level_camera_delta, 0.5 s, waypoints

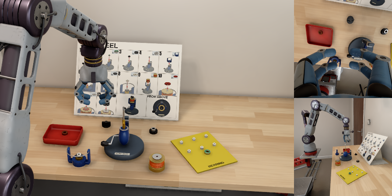R -172 782 1331, -2 100 0, 100 2 8, 30, tips 19 -23 130, 18 23 131, -18 23 130, -18 -23 131. Camera 952, 1 50 87, 100 -1 0

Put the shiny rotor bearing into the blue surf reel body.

R699485461501471499500t500500500i500500500m500500500r500500500
